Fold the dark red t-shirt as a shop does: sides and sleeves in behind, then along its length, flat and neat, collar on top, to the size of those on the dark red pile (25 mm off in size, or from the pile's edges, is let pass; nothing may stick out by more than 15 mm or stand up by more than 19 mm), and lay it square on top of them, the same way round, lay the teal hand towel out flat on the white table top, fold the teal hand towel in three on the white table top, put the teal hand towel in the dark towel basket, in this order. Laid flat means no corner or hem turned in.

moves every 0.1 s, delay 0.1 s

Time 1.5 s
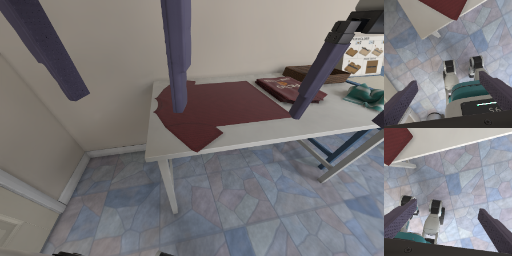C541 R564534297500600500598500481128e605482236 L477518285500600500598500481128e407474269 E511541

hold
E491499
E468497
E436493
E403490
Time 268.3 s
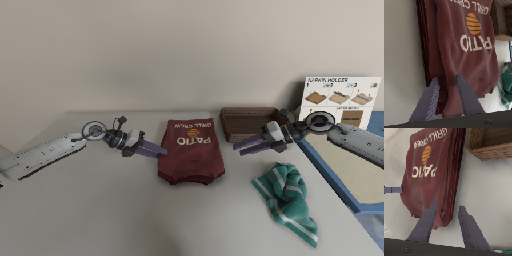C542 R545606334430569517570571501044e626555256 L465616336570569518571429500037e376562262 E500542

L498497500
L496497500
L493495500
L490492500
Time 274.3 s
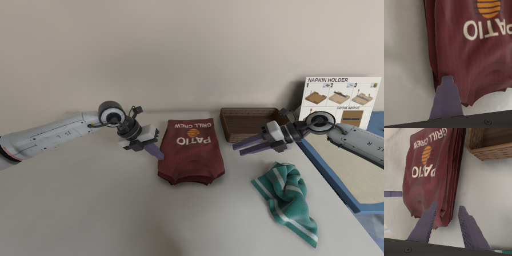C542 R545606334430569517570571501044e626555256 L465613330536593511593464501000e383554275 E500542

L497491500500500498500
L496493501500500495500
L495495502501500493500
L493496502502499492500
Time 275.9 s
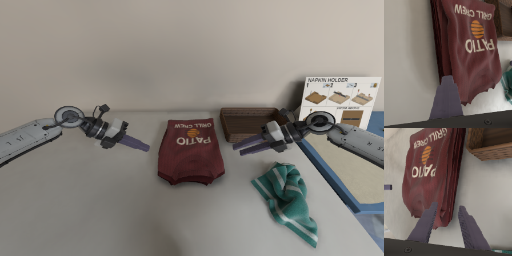C542 R545606334430569517570571501044e626555256 L451606336563575518577436501000e371554258 E500542

L503500515500500499508
L505501528501499498513
L506502533501499498500
L506502532501499499512
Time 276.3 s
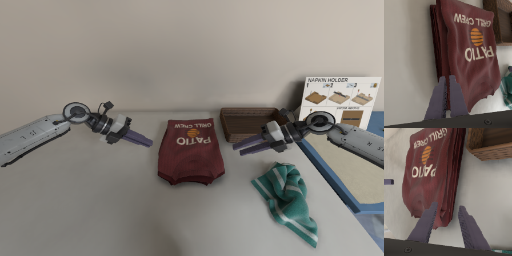C542 R545606334430569517571571501044e626555256 L452607344565574519575434501006e374556263 E500542

L506502530501499499500
L507503528502499498507
L507503525502498498500e514501515
L506503522502498498507
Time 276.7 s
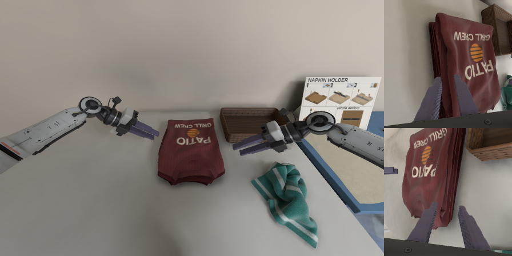C542 R545606334430569517571571501044e626555256 L455608357567572521573432500027e382559272 E500542

L506503519
L508503517501499499506
L508503513502498498500
L508504509
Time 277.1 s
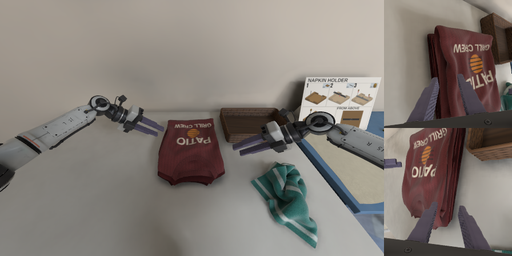C542 R545606334430569517571571501044e626555256 L458609365568570523572430500040e388560278 E500542

L508505506501499499500
L509505505
L509507504
L509507503
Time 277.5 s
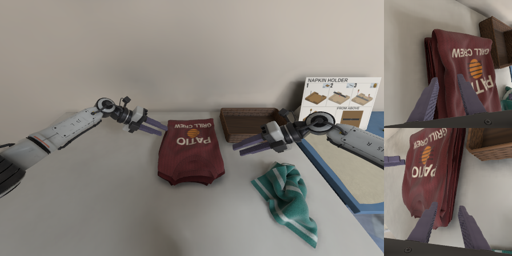C542 R545606334430569517571571501044e626555256 L462611368569568525571429500040e391561280 E500542

L509506502
L508505501
L507503500
L507502500
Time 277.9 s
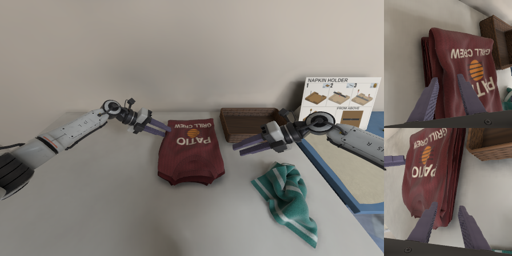C542 R545606334430569517571571501044e626555256 L466614369568569525571429500040e394563281 E500542

L507501500
L506501500
L506501500
L506501500
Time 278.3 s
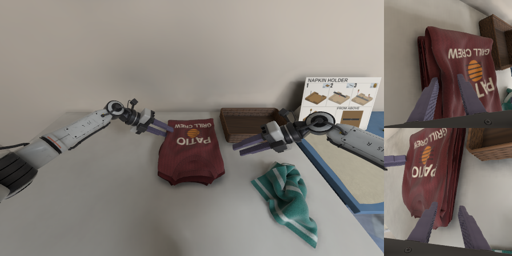C542 R545606334430569517570571501044e626555256 L469614369568569525571429500040e395563282 E500542

L505500500
L504500500
hold
L501500500
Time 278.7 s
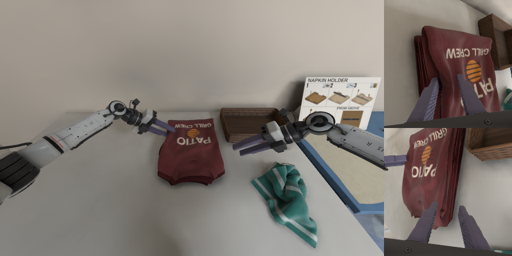C542 R545606334430569517570571501044e626555256 L471615369568569525571429500040e396563283 E500542

hold
hold
L499502500500500500494
L498503500500500500488
L497503500
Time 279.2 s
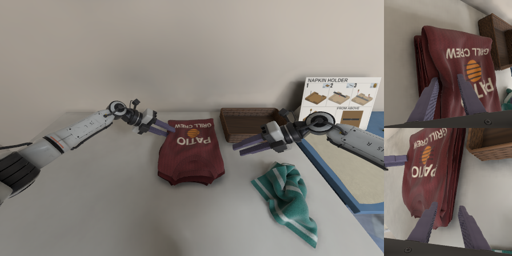C542 R545606334430569517570571501044e626555256 L470615369568569525571429500040e396563283 E500542

L497503500499500500490
L498501500
L498501500500500500493
L497501500
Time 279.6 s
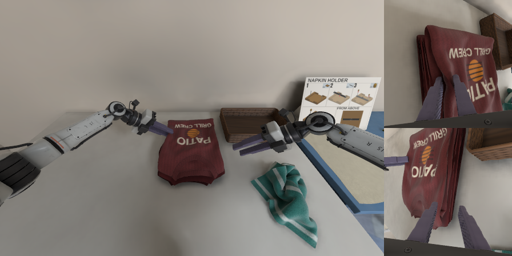C542 R545606334430569517570571501044e626555256 L469616369568569524571429501015e396564283 E500542

L497502500500500500495
L497502500
L497502500500500500496
hold
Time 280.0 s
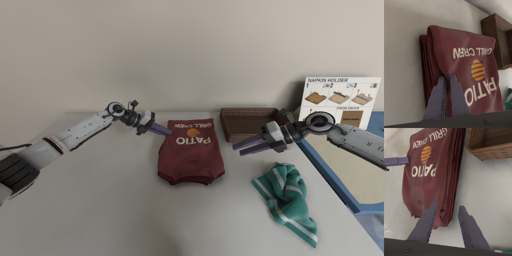C542 R545606334430569517570571501044e626555256 L468616369568569524571429501005e395564282 E500542

L498501500
hold
hold
L499500500
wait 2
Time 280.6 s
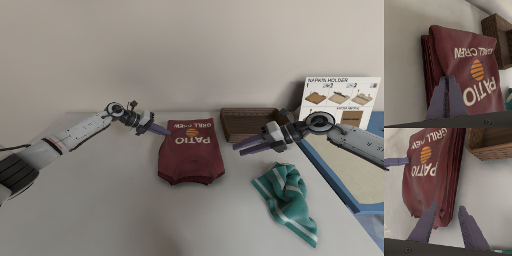C542 R545606334430569517570571501044e626555256 L467617369568569524571429501005e395564282 E500542

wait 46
L500499500
hold
hold
hold
hold
hold
hold
hold
hold
hold
hold
L498500499
L497499498
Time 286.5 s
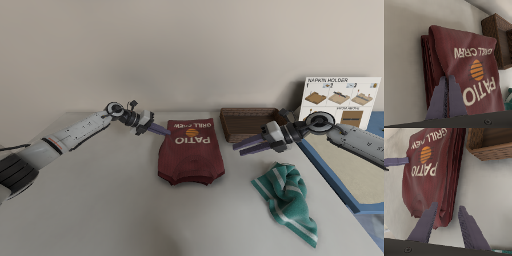C542 R545606334430569517570571501044e626555256 L467616369568569524571429501005e395564282 E500542

L496499498
L496499498
L497499497
L497499498500500500509
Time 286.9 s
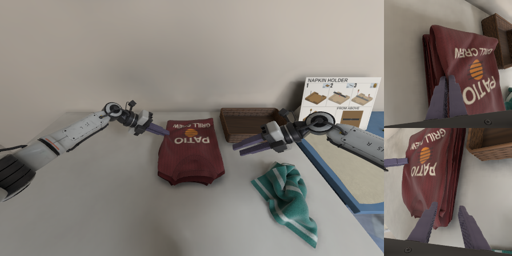C542 R545606334430569517570571501044e626555256 L466616368568569525571429501005e394564281 E500542

L498499499
hold
hold
hold
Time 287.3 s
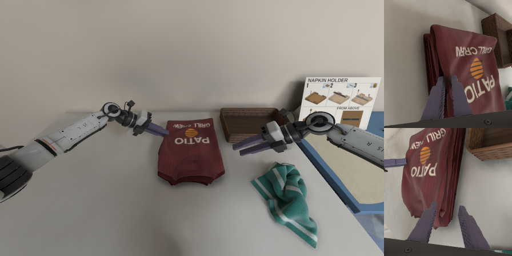C542 R545606334430569517570571501044e626555256 L465616367568569525571429501014e393564280 E500542

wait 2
L500500500500500500503
hold
L498498500
L496495500
L495494500
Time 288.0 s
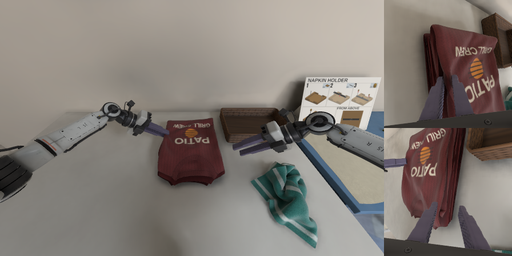C542 R545606334430569517570571501044e626555256 L465616367568569524571429501017e393564280 E500542

L495494500
L495494500
L495494499500500500503
L495495497500501501503
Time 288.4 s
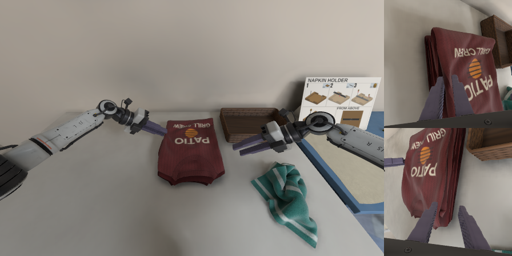C542 R545606334430569517570571501044e626555256 L462613367568569525571429501017e391562280 E500542

L494495496500501502500
L493495494499500502500
L494494492499500502500
L494494489499501502500
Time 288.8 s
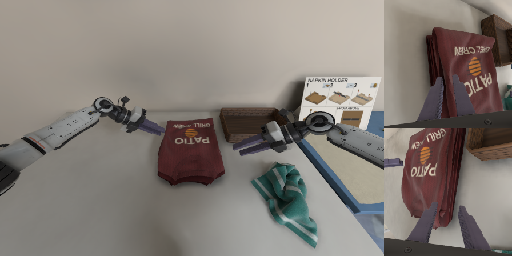C542 R545606334430569517570571501044e626555256 L460610365567570524572431501020e389561278 E500542

L494494487499501502503
L494494485499501502500
L493494484499501502500
L493494483499501502500
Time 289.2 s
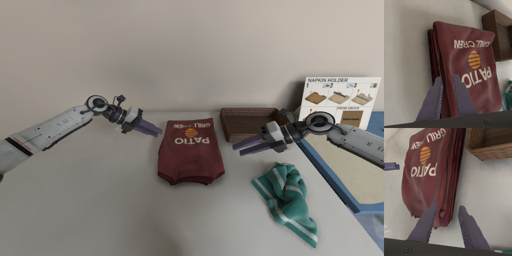C542 R545606334430569517570571501044e626555256 L457608360565573522575433501023e384558275 E500542

L494494483500501502500
L497496489
L499499496
L500500500499500500500
